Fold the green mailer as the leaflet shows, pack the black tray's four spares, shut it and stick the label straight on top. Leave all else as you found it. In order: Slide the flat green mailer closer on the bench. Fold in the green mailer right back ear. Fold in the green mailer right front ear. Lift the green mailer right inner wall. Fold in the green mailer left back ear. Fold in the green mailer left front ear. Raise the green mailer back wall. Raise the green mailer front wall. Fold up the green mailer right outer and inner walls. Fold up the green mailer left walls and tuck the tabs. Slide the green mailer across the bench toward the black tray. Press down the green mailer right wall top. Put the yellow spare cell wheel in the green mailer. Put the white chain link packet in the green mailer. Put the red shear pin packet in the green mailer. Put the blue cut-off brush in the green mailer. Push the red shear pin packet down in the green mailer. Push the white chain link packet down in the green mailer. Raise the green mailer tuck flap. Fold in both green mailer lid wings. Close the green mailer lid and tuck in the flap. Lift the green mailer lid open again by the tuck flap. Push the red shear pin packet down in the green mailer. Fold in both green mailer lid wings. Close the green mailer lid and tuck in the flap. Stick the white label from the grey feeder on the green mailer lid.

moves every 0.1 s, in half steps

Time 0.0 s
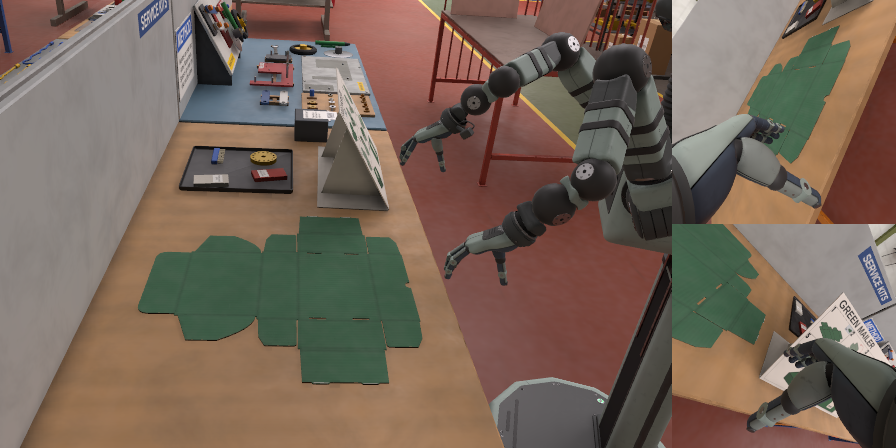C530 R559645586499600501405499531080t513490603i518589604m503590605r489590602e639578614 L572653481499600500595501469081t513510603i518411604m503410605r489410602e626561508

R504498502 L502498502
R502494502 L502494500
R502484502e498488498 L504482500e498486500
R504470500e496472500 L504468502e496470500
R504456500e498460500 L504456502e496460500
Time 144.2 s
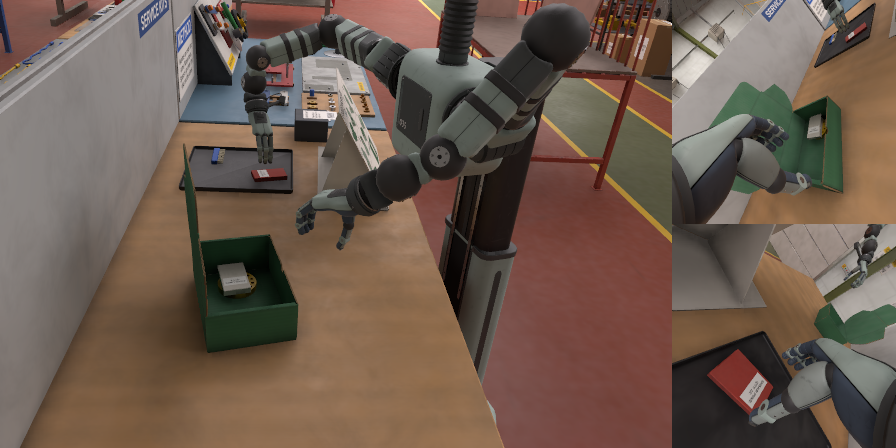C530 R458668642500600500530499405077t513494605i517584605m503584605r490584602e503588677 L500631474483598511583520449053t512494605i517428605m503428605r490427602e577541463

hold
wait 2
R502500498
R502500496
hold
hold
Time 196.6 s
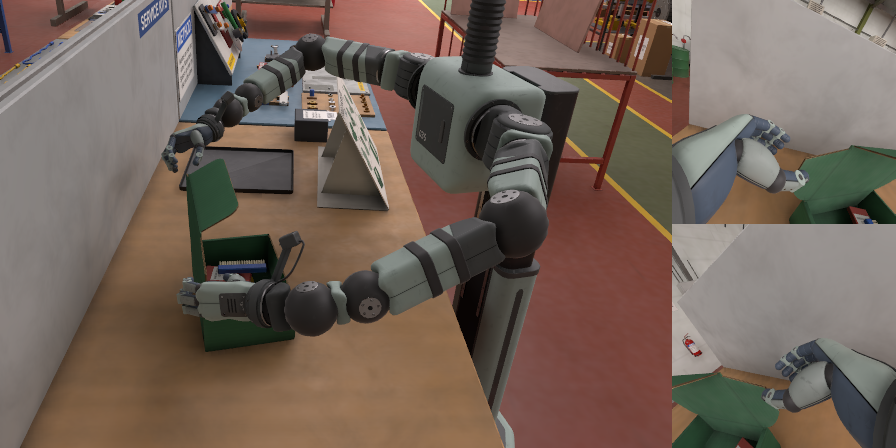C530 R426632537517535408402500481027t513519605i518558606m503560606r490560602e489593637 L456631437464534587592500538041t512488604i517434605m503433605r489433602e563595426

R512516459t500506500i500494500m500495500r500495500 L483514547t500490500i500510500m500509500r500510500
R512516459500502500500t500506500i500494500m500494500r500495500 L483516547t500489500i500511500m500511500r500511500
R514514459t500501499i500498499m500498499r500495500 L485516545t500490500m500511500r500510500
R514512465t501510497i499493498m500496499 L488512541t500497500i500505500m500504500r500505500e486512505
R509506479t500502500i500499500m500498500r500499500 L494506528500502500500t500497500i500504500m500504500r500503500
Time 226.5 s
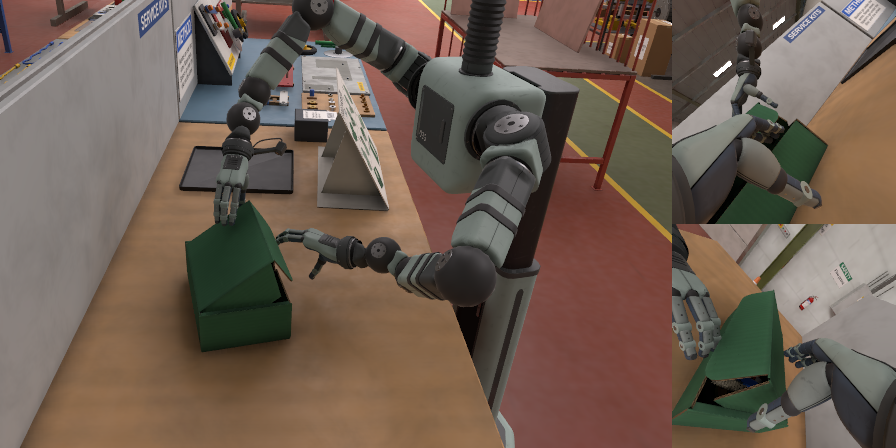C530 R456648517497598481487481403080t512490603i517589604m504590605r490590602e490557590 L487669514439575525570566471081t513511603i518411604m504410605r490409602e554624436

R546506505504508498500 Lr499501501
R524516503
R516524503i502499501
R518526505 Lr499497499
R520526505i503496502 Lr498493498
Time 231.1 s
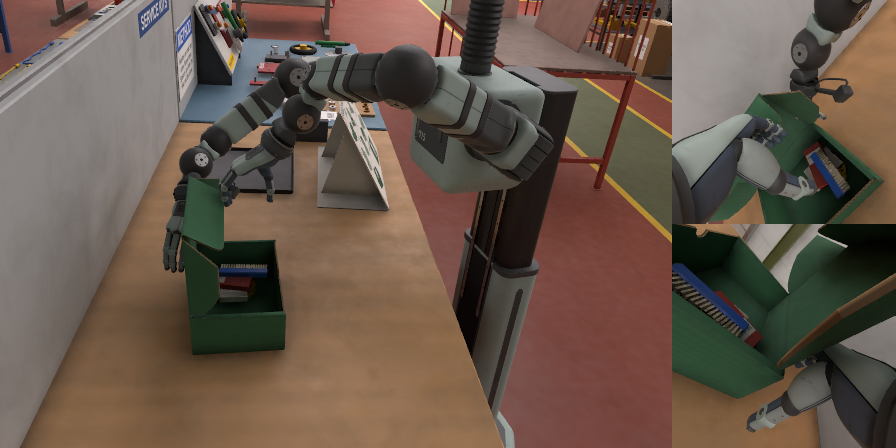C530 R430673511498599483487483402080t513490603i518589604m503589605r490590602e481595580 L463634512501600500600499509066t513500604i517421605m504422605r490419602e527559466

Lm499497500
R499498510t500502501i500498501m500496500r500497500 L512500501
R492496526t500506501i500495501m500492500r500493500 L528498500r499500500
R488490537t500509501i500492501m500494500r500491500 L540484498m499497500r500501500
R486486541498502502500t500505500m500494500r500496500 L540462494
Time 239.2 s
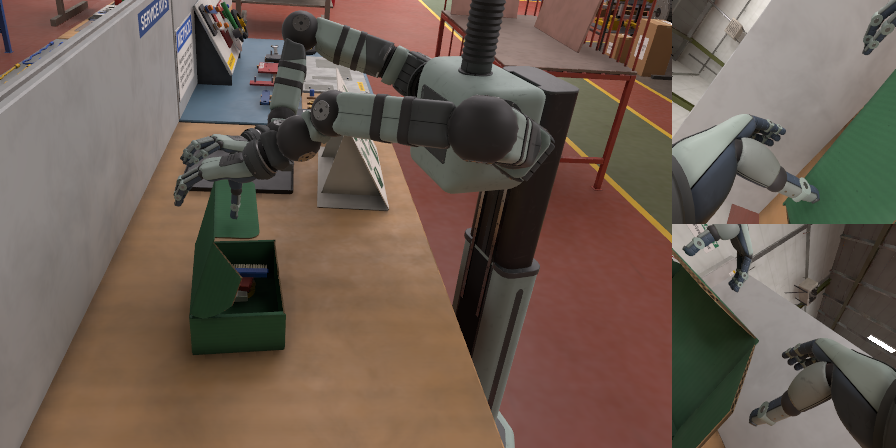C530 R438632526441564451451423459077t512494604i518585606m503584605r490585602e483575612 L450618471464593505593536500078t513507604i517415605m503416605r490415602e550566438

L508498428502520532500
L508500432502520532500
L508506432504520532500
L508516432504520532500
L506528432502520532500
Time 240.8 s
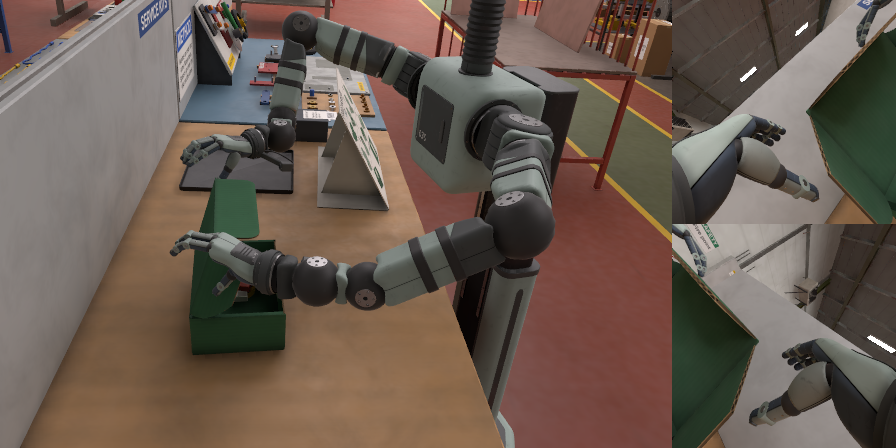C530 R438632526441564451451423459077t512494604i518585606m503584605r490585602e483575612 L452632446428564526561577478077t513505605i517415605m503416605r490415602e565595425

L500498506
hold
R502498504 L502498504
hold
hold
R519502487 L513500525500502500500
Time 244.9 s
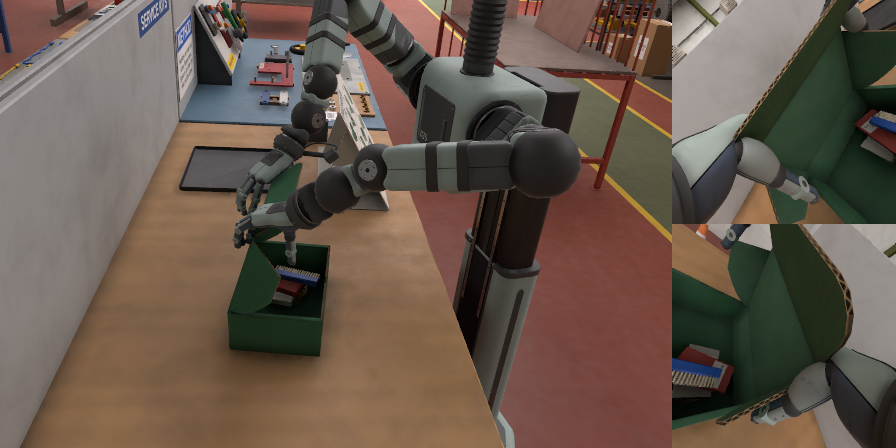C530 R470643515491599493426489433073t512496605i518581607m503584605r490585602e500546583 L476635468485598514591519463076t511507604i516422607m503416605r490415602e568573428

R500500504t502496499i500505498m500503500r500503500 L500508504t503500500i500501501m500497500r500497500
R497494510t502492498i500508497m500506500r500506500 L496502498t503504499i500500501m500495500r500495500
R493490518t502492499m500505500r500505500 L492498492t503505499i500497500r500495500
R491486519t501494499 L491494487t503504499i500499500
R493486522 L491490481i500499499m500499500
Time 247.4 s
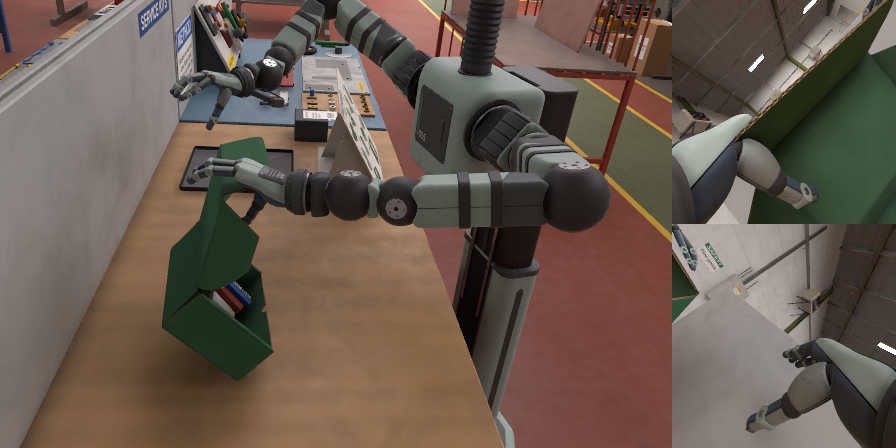C530 R432603538446563444456422455080t513489603i517586605m503590605r490590602e497561634 L459604451426565513564576486081t513506603i518411604m503411605r489410602e580583424

L506494502502500502500
hold
Lt503500500
hold
hold
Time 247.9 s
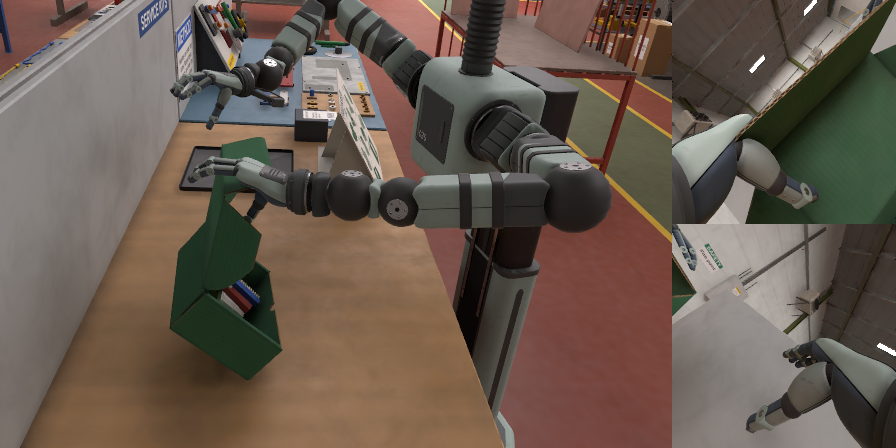C530 R432602538446563444456422455080t513489603i517587605m503590605r490590602e497561634 L460604451425565513563576486081t513506603i518411604m503411605r489410602e580583424

hold
hold
hold
Lt503501500
hold
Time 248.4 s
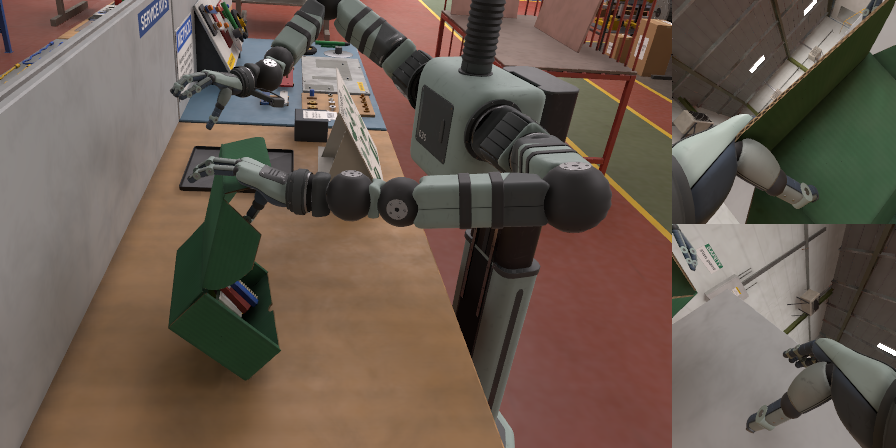C530 R432602538446563444456422455080t513489603i517587605m503590605r490590602e497561634 L460604451425565513563576486081t513506603i518411604m503411605r489410602e580583424

hold
Lt504500500
hold
hold
Lt503500500
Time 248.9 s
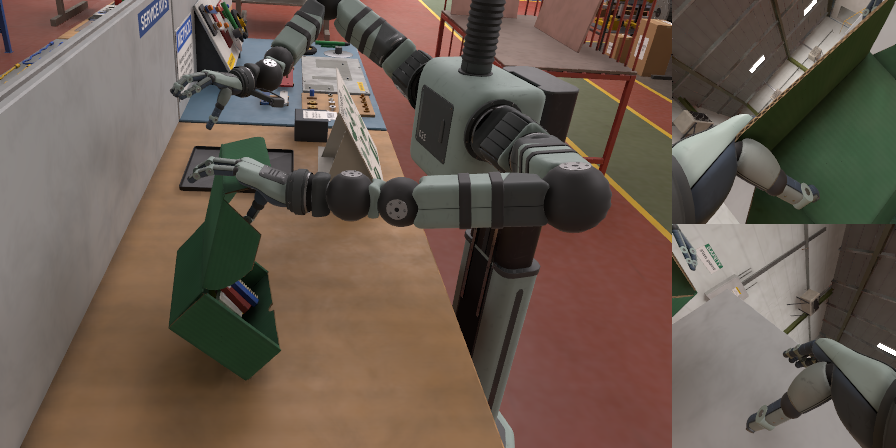C530 R432602538446563444456422455080t513489603i518587605m503590605r490590602e497561634 L460604451425565513563576486081t514507602i518411604m503411605r489410602e580583424

hold
hold
hold
hold
hold
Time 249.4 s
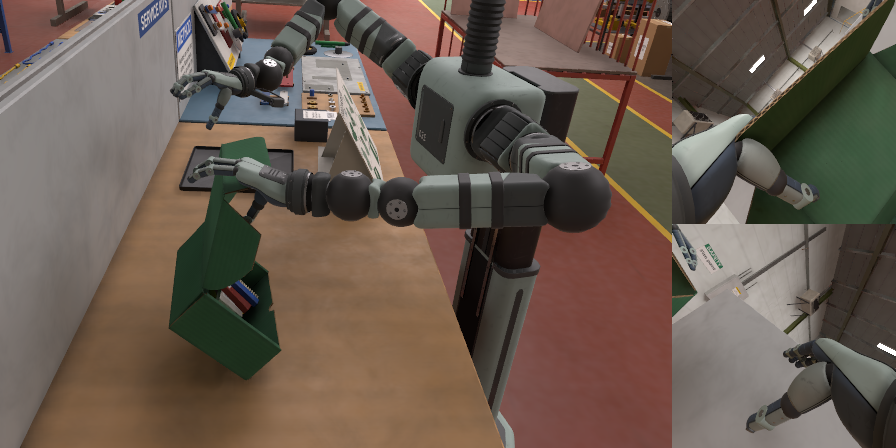C530 R432602538446563444456422455080t513489603i518588605m503590605r490590602e497561634 L460604451425565513563576486081t514507602i518411604m503411605r489410602e580583424

hold
hold
hold
hold
hold
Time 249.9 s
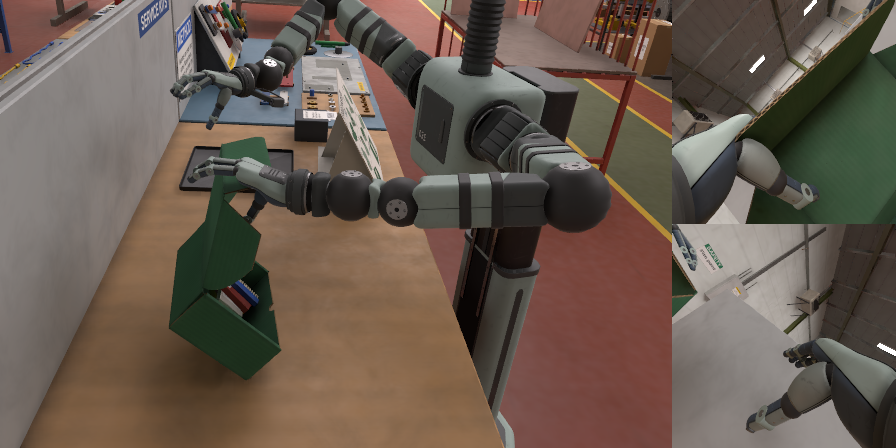C530 R432602538446563444456422455080t513489603i518588605m503590605r490590602e497561634 L460604451425565513563576486081t514507602i518411604m503411605r489410602e580583424

hold
hold
hold
hold
hold
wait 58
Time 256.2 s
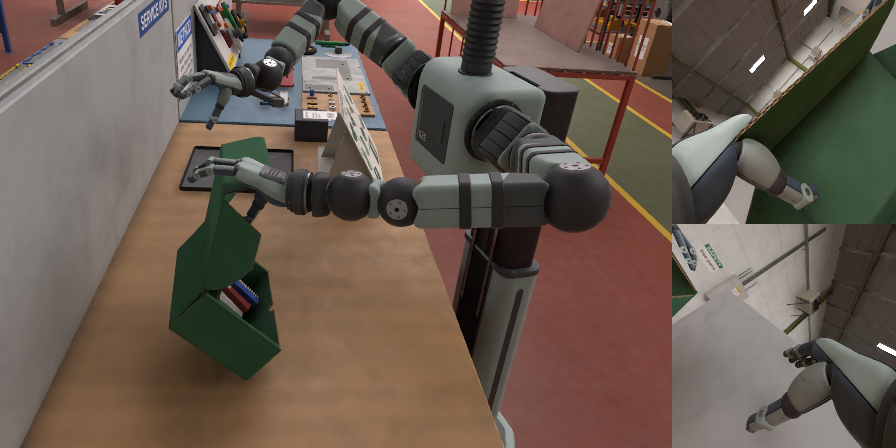C530 R432602538446563444456422455080t513489603i518588605m503590605r490590602e497561634 L460604451425565513563576486081t514507602i518411604m503411605r489410602e580583424

R524510499506500494500
R546522497515500487500
R562528494521498481500e518466493
R569532492525498477500e521458483
R571536492528500476500e520450469
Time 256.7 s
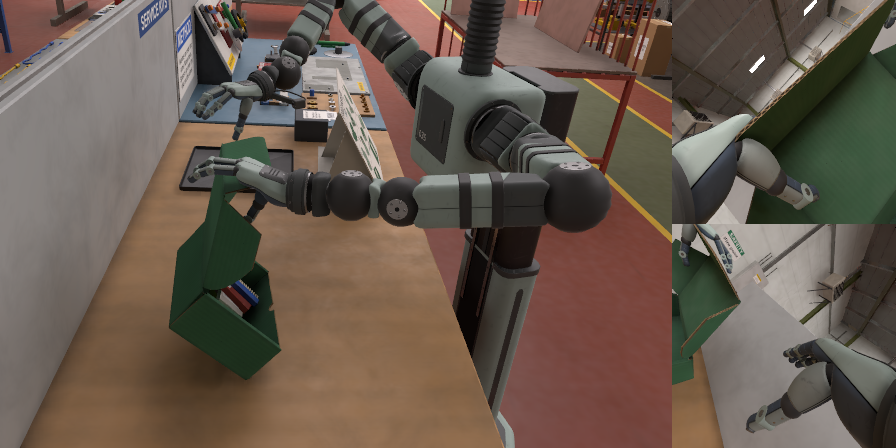C530 R444609537456577454447436444080t513489603i518588605m503590605r490590602e501554632 L460604451425565513563576486081t514507602i518411604m503411605r489410602e580583424

R569540490528500476500
R569546484526500475500
R567550478526500475500
R566554470525500477500
R564558464525500477500
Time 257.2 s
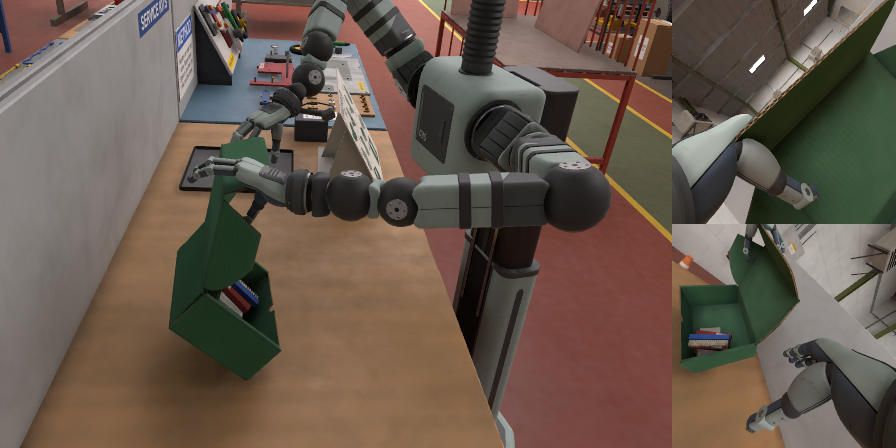C530 R463623531475594475436465432080t513489603i518588605m503590605r490590602e505541614 L460604451425565513563576486081t514507602i518411604m503411605r489410602e580583424

R562560462525502477500
R560558464523502479500
R552548469519500481500
R539536478515500485500
R523520491
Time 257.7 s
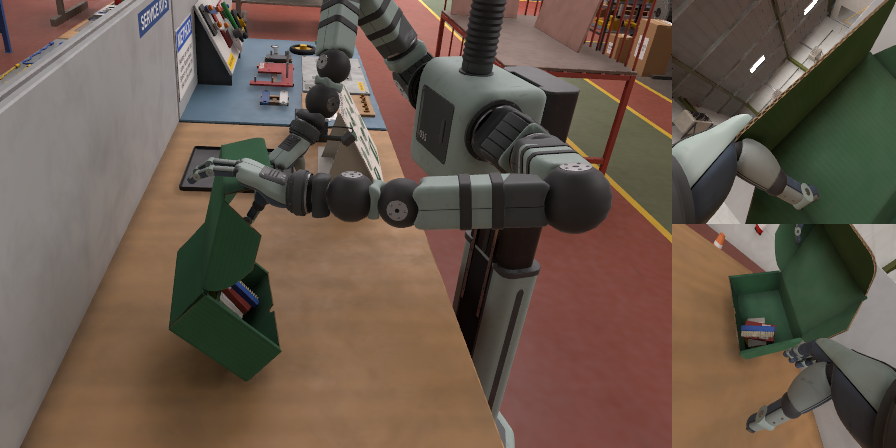C530 R479638521494600495431492428080t513489603i518588605m503590605r490590602e506539590 L460604450425565513563576486081t514507602i518411604m503411605r489410602e580583424

hold
R502498504500500500500
hold
hold
hold
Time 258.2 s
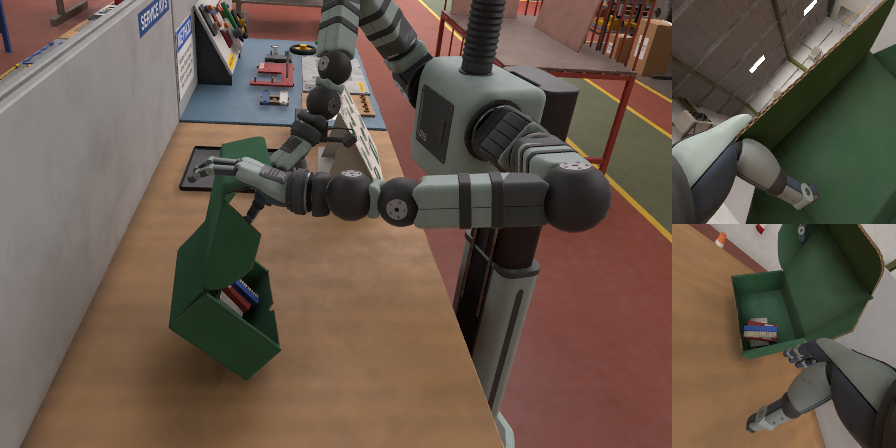C530 R479638521494600495431493428080t513489603i518588605m503590605r490590602e506539588 L460604451425565513563576486081t514507602i518411604m503411605r489410602e580582424

hold
hold
hold
hold
hold
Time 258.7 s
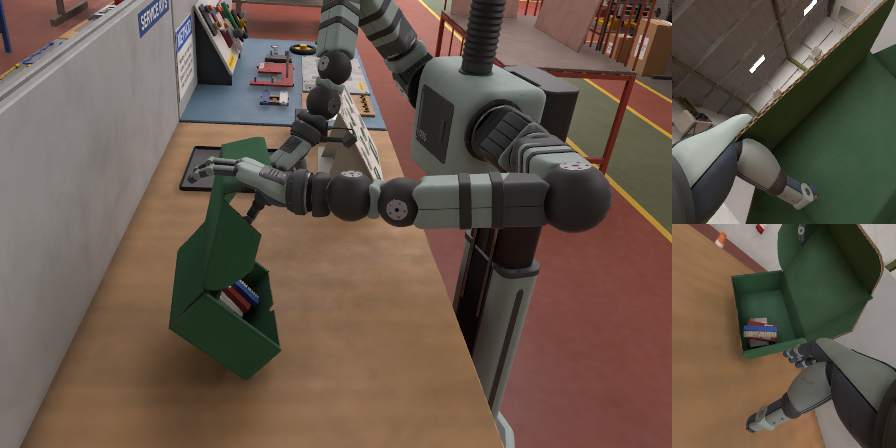C530 R479638521494600495431492428080t513489603i518588605m503590605r490590602e506539588 L460604451425565513563576486081t514507602i518411604m503411605r489410602e580583424

hold
hold
hold
hold
hold
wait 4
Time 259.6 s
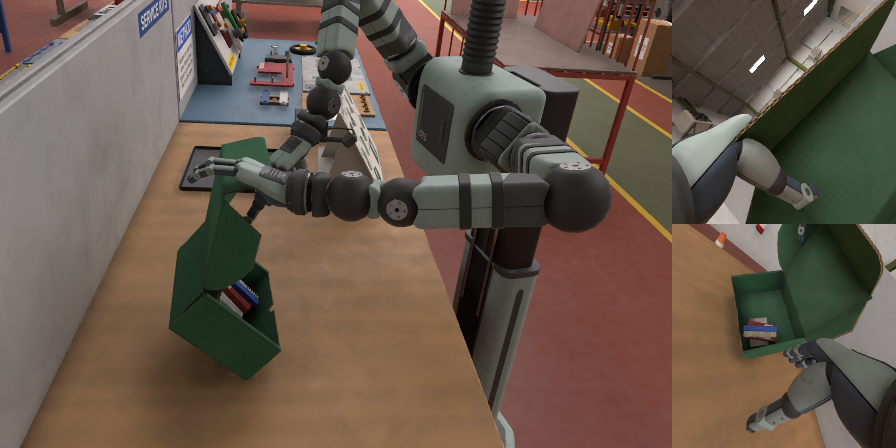C530 R479638521494600495431492428080t513489603i518588605m503590605r490590602e506539588 L460604451425565513563576486081t514507602i518411604m503411605r489410602e580583424

hold
hold
hold
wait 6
L494506498502498498500e490508499
L484516493e480504501
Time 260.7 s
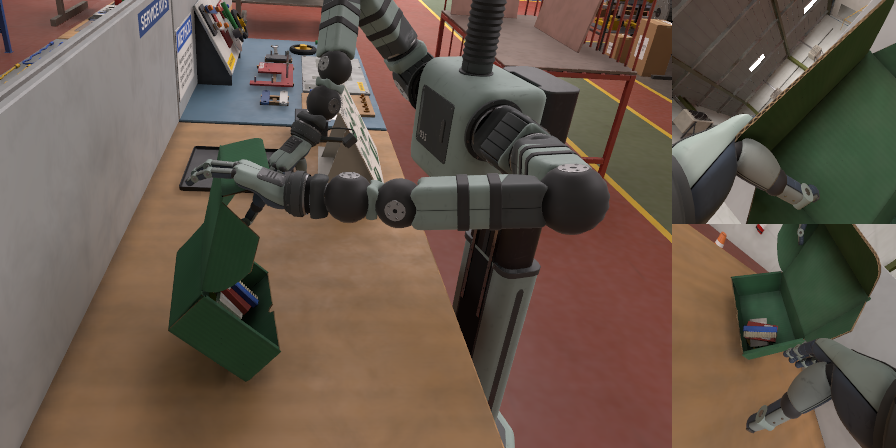C530 R479638521494600495431492428080t513489603i518588605m503590605r490590602e506539588 L459605450426566513564575487081t514507602i518411604m503411605r489410602e579583424

L479520491504498496500
L479520491504496496500
L481522489
L483522487504498498500
L483522487506498498500
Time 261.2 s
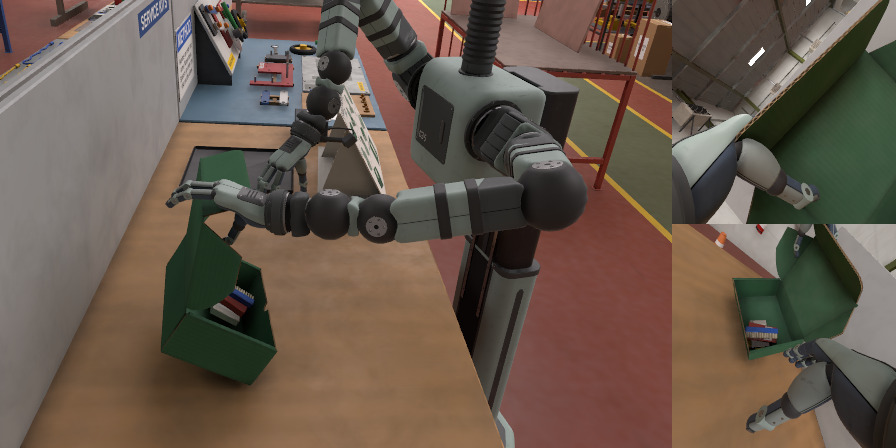C530 R479638521494600495431492428080t513489603i518588605m503590605r490590602e506539589 L452612446427567513567574490081t514507602i518411604m503411605r489410602e573583425

L483520487506498500500
L481520489
L478520493504500500500
L476518497
L474516498
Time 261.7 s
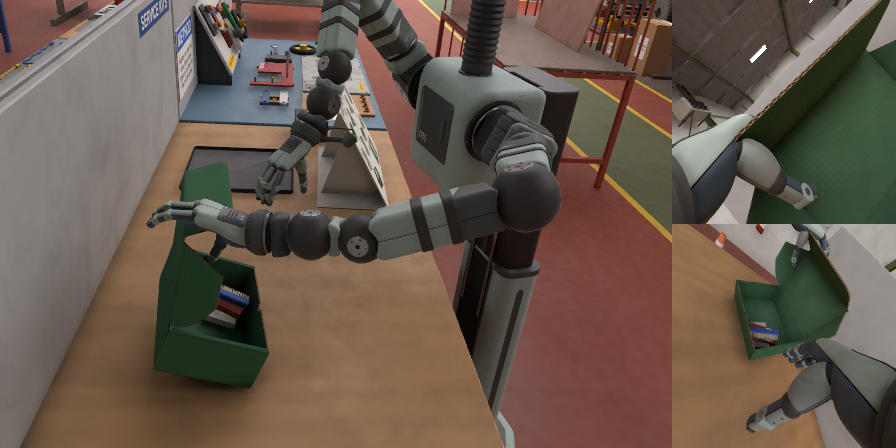C530 R479638521494600495431492428080t513489603i518588605m503590605r490590602e506539589 L445618443427567515567574492081t514507602i518411604m503411605r489410602e565584426

L474518498
L476520499
L478520499
L480518499
L488510499
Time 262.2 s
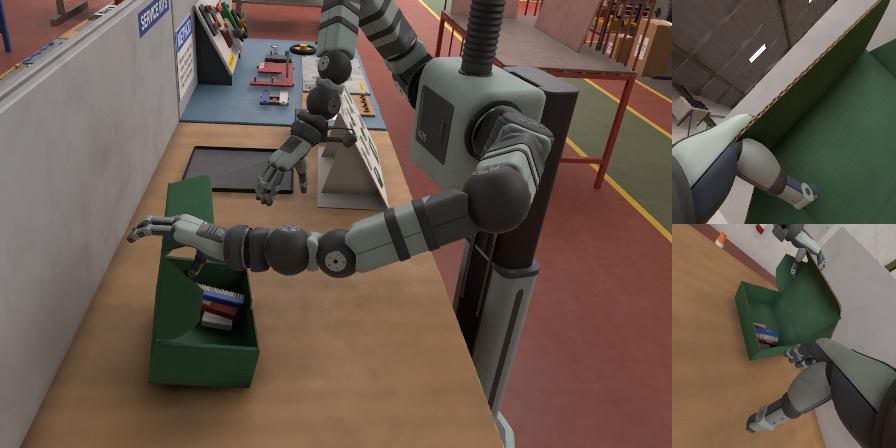C530 R479638521494600495431492428080t513489603i518588605m503590605r490590602e506539589 L439623442427567515567574492081t514507602i518411604m503411605r489410602e556587429

hold
hold
hold
hold
hold
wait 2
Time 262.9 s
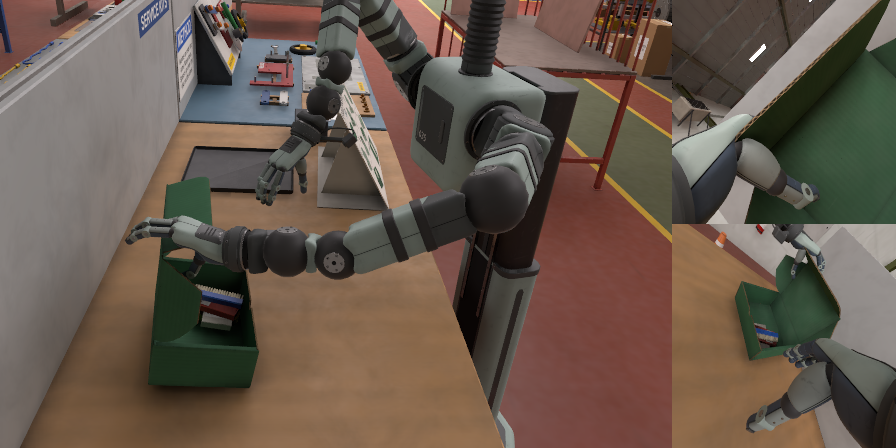C530 R479638521494600495431492428080t513489603i518588605m503590605r490590602e506539589 L438624441427567514567574492081t514507602i518411604m503411605r489410602e556587429

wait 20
L498502502500498498500
L494506502500498496500
L494508502502500496500
L494510502502498496500
L494510502500498496500
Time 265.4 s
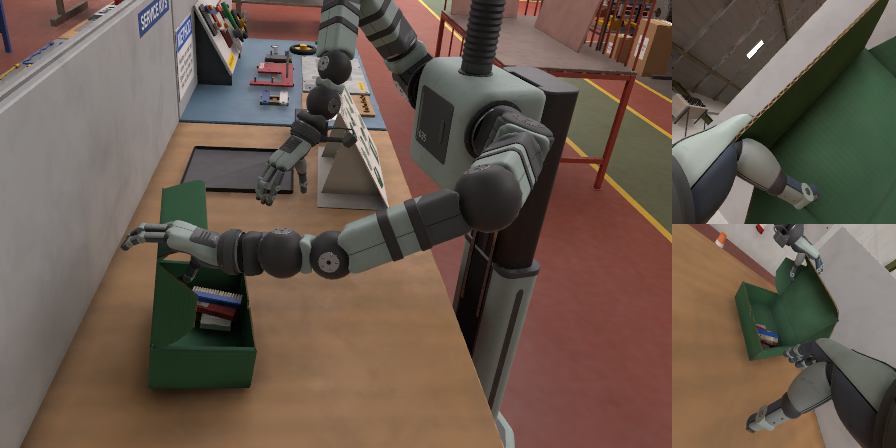C530 R479638521494600495431492428080t513489603i518588605m503590605r490590602e506539589 L437627441429569513569572493081t514507602i518411604m503411605r489410602e554587430

L494508502500498496500
L494508502
L494508502502498496500
L494508502500498496500
L494508502500498496500
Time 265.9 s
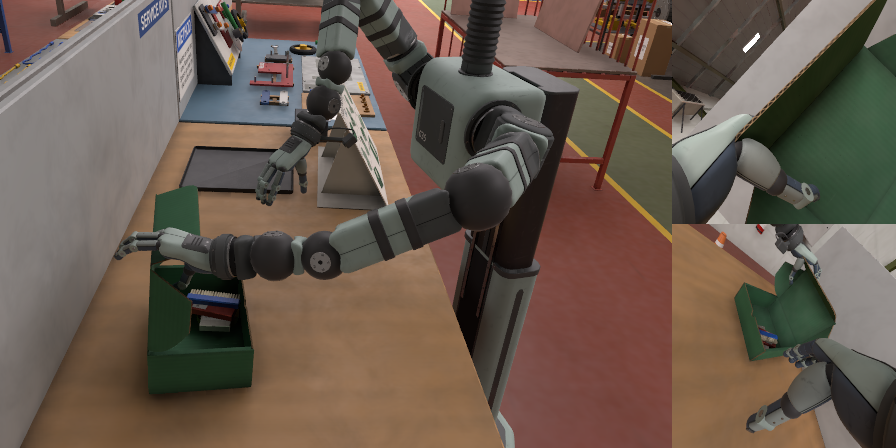C530 R479638521494600495431492428080t513489603i518588605m503590605r490590602e506539589 L434630440432572512572569494081t514507602i518411604m503411605r489410602e551588431

L494510504502498496500
L494508502500498496500
L496504502
hold
hold
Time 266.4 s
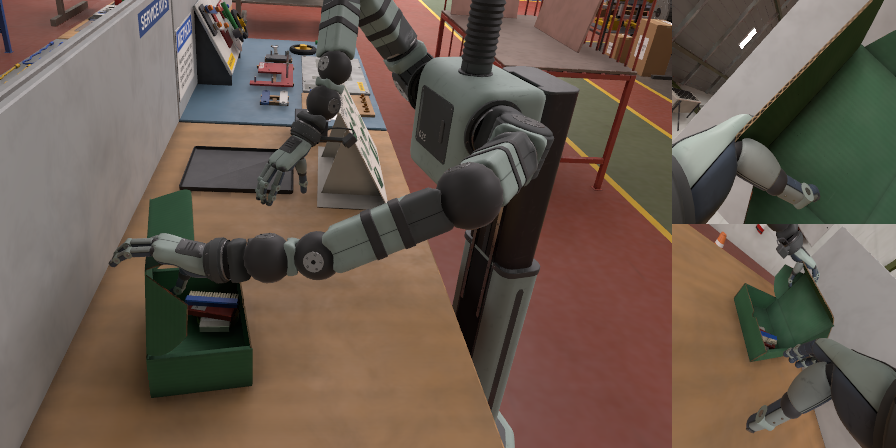C530 R479638521494600495431492428080t513489603i518588605m503590605r490590602e506539589 L433632440434574512574567494081t514507602i518411604m503411605r489410602e548588433

hold
hold
hold
L504496504
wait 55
Lt503499501
Lt512491503
Lt514487502
hold
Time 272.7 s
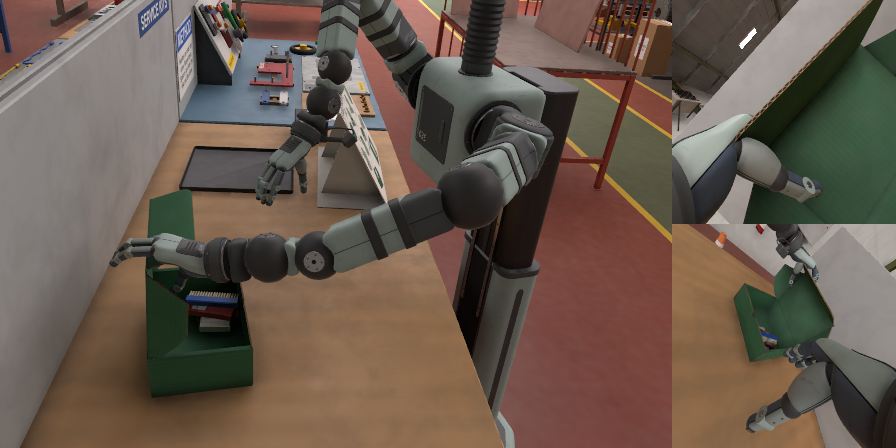C530 R479638521494600495431492428080t513489603i518588605m503590605r490590602e506539589 L433632440434574511574567494080t521503604i518411604m503411605r489410602e549588432

hold
hold
hold
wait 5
R492488492488500507500t500509502i500497501m500497500r500497500
R481478483475502515500t500512502i500494501m500494500r500493500
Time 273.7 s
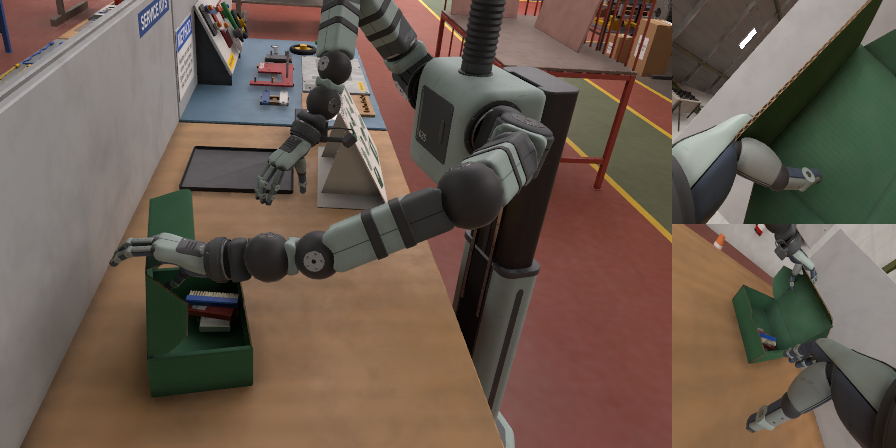C530 R479638521493600494431491428080t513489603i518588605m503589605r490590602e506539589 L433632440434574511574567494073t525496604i518411604m503411605r489410602e548588432

R477474479471504518500t500514501i500491500m500491500r500491500
R477474477469504520500t500512500i500491499m500489500r500490500
R477472475467504520500t500511500i500494499m500489500r500490500
R475472476467504520500t500510500i500495499m500489500r500489500
R475474476469504520500i500493500m500489500r500489500
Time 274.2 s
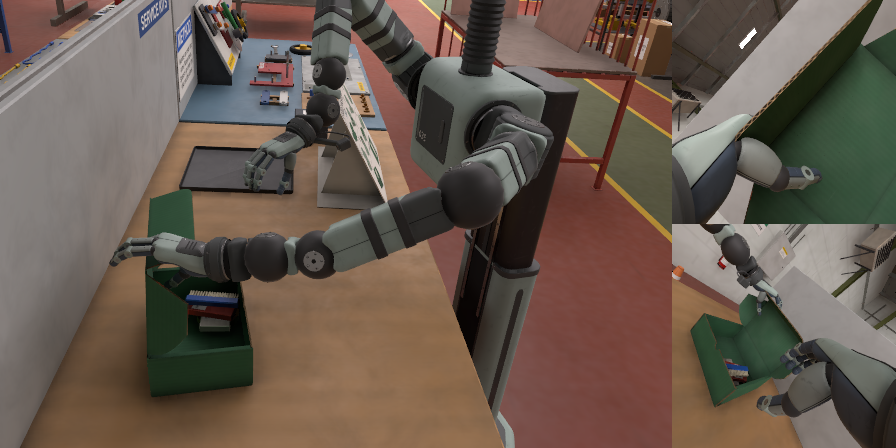C530 R471631513475591467434459437054t513508605i517575605m503575605r490576602e501543591 L433632440434574511574567494073t525496604i518411604m503411605r489410602e548588432

R475474474469504520500t500506500i500490500m500489500r500489500
R477474475467504520500i500489500m500495500r500495500
R475474474467504520500t500503500i500495500m500495500r500495500
R475474474467504520500t500499500m500499500e491522451
R475474474467506520500t500508498i500496499m500496499e513510413
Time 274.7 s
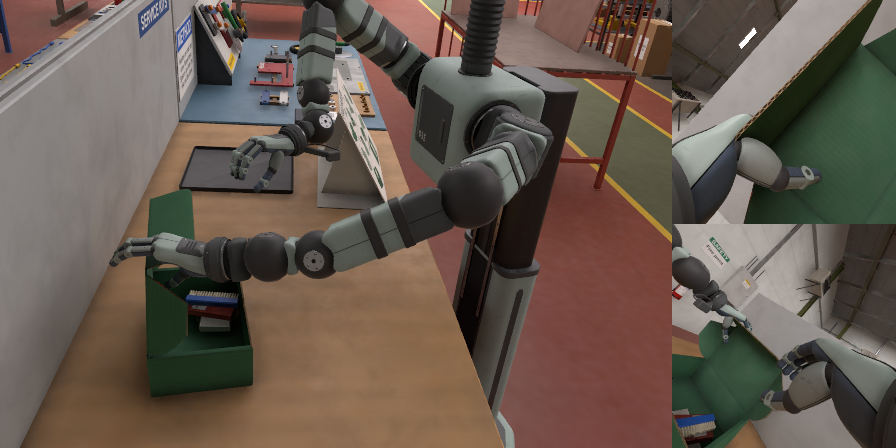C530 R463623504456568442443428459035t513516605i517563605m503563605r490563602e495551587 L433632440434574511574567494073t525496604i518411604m503411605r489410602e549588432

R473474474469506520500t500501500i500498500m500499500e531510388
R474474472469504520500t500504500i500497500m500499500
R470476466467504518500t501512497i500493499m500496499
R466480458469504518500t500499500i501500500m500499500
R465492452477502513500m500501501
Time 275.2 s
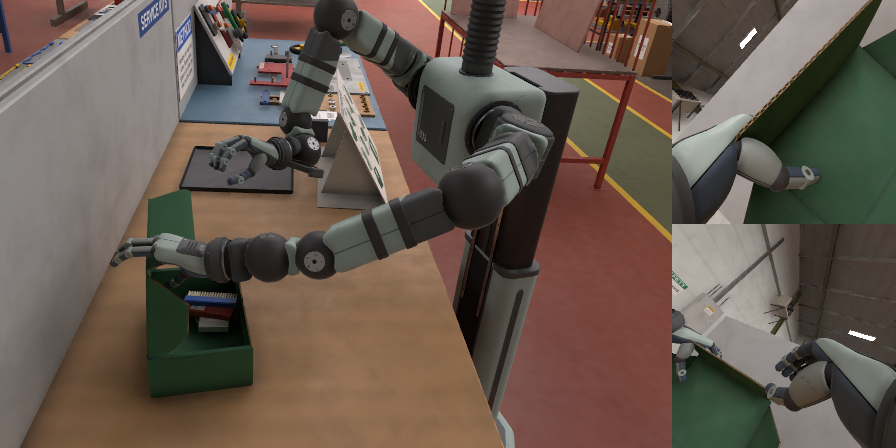C530 R455616495444542429456412482021t513525603i517557605m503559604r490562602e501558561 L433632440434574511574567494073t525496604i518411604m503411605r489410602e549588432

R465502448486500507500i500504501m500502501
R465508452
R469510456
R476510467
R483510475
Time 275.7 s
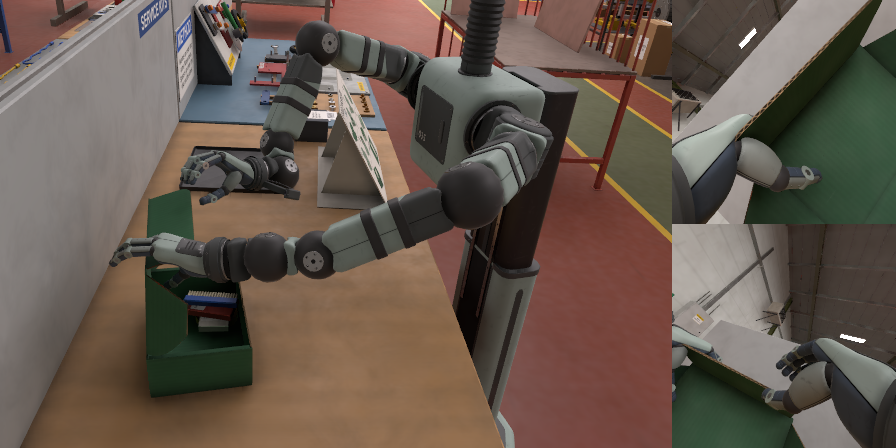C530 R444618480442533426460409490030t513518604i518561606m503561605r490562602e493571562 L433632440434574511574567494073t525496604i518411604m503411605r489410602e549588432

R485508479500500502500
R483508481
R483508479
R485508481
R485508481
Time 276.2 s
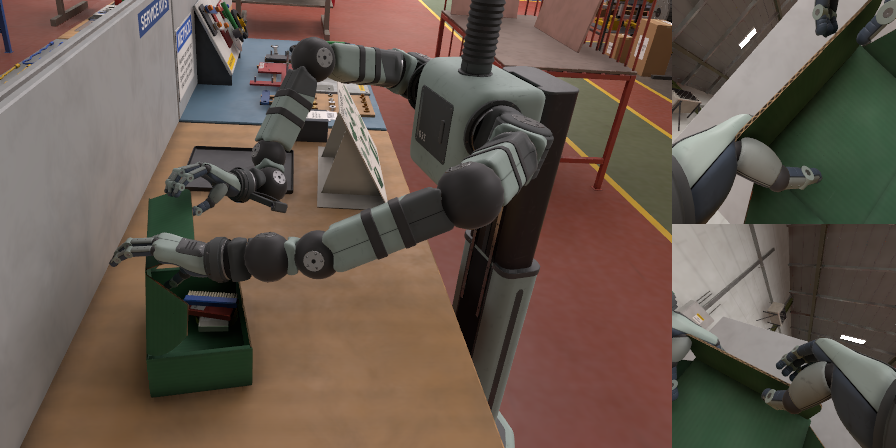C530 R440620474441533426461408491030t513518604i517561606m503561605r490562602e491579561 L433632440434574511574567494073t525496604i518411604m503411605r489410602e549588432

R487508483
R492504492
hold
hold
hold
hold
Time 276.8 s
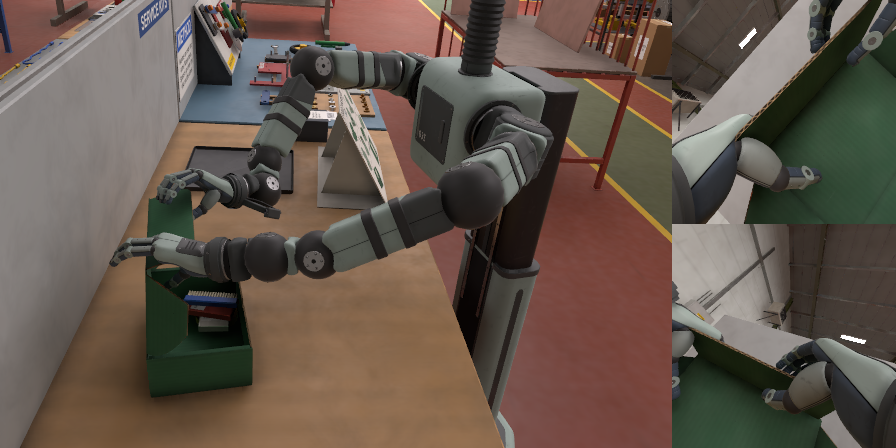C530 R437622471441533426461408490030t513518604i517561606m503561605r490562602e491583560 L433632440434574511574567494073t525496604i518411604m503411605r489410602e549588432

hold
hold
R504496502
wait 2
R502498504
hold
Rt500503500i500496500m500496500r500496500 Lt489511500i500505501m500506500r500506500
Rt500505500i500494500m500495500r500494500 Lt488515498i500502500m500502500r500503500
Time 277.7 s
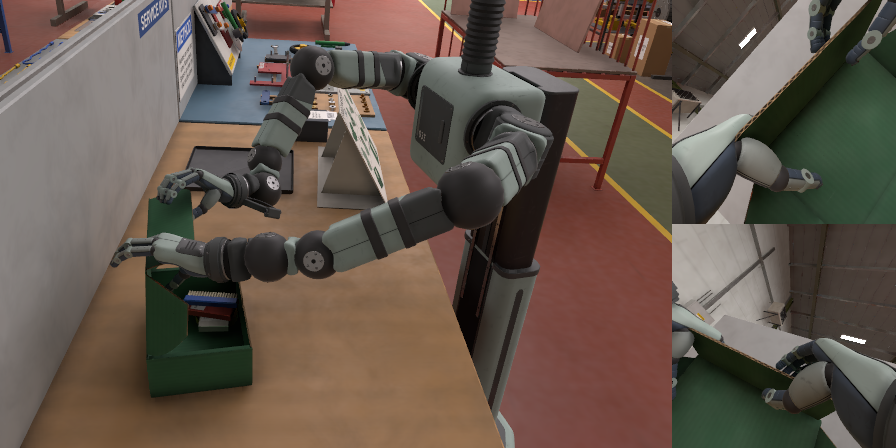C530 R437622471441533426461408490027t513519604i517559606m503559605r490560603e491583560 L433632440434574511574567494077t519504605i518414605m503414605r490413602e549588432

Ri500494500m500495500r500494500 Lt486516495i500498499m500498500r500499500
Rt500504500i500494500m500495500r500494500 Lt490510495i500496499m500496500
Rt500503500i500494500m500495500r500494500 Lt495505497
Rt500503500i500494500m500495500r500494500 Lt498501499
Rt500503500i500494500m500494500r500494500 L502496504t500497501
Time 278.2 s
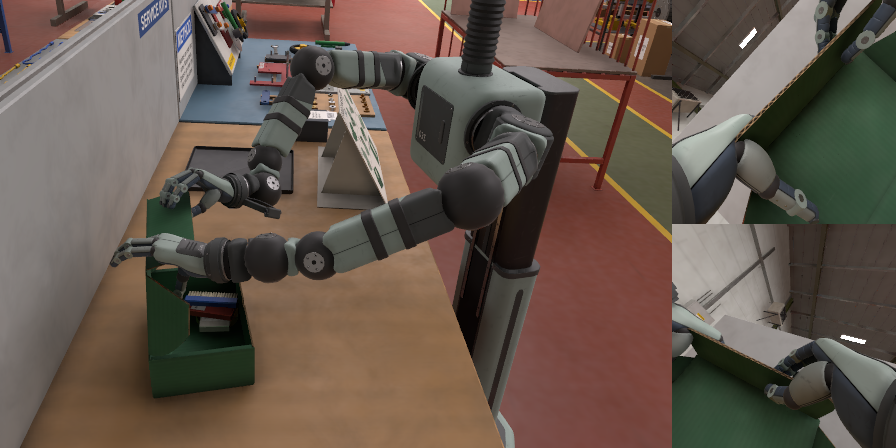C530 R437622471441533426461408490013t513525604i517550606m503551606r490550603e491583560 L433632440434574512574567494081t506518599i518411604m503410605r489410602e549588432

Rt500504500i500494500m500494500r500494500 Lt502495502
Rt500504500i500493500m500494500r500494500 Lt504494503
Rt500504500i500494499m500494499r500494499 Lt505495502
Rt500504500 Lt505495502
Rt500505500m500497500r500499499 Lt507496501
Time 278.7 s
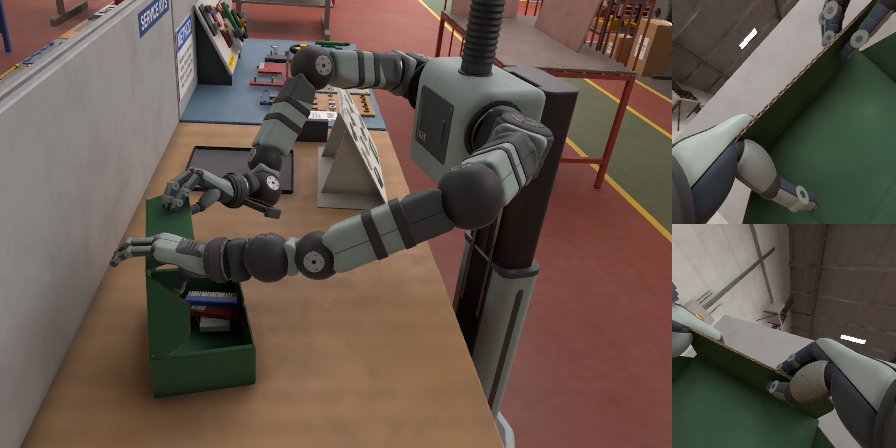C530 R437622471441533426461408490001t513529605i518542605m503543605r489544602e491583560 L433632440434574512574567494081t511511602i518411604m503410605r489410602e549588432

Rt501514495i499492497m500497498r500498499 Lt507496501
Rt503527487i498484493m501493496r501496498 Lt505497501
Rt505536477i498478487m501489493r501494497 Lt502496501
Rt505534479 Lt502497501
Rt505535478i497477487m500488494
Ri497478487 Lt500498500
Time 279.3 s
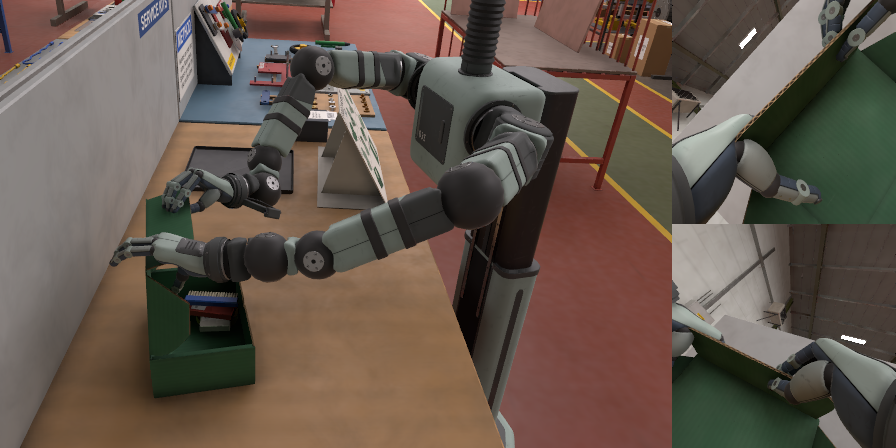C530 R437622471441532426461408490000t513532604i518541605m505542605r489543602e491583560 L433632440434574512574567494081t515509602i518411604m503410605r489410602e549588432

Lt498498500
Lt502498501
Lt502499501
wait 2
Lt498497500
Lt502497501
Lt502498500
Lt502499500
Rt506536477 Lt500499500
L504496500t498498500
